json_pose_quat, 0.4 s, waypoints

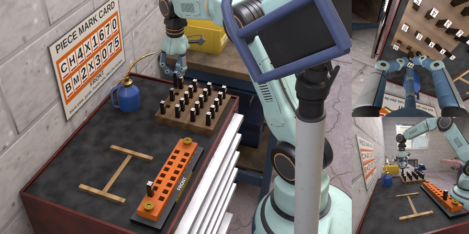R 453 -276 129, 0 -1 -100, 0 100 -1, 12, tips 0 -13 146, 13 6 146, -13 7 146. Base. Camera -55 838 933, 32 -70 -64, -92 -40 -2
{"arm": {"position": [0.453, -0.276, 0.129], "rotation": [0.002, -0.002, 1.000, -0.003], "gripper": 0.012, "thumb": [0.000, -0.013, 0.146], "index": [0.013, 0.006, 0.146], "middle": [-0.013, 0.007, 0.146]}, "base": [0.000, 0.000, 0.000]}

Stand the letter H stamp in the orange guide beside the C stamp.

{"arm": {"position": [0.432, -0.204, 0.159], "rotation": [0.001, -0.002, 1.000, -0.002], "gripper": 0.000, "thumb": [0.000, -0.009, 0.144], "index": [0.004, 0.003, 0.142], "middle": [-0.003, 0.003, 0.141]}}
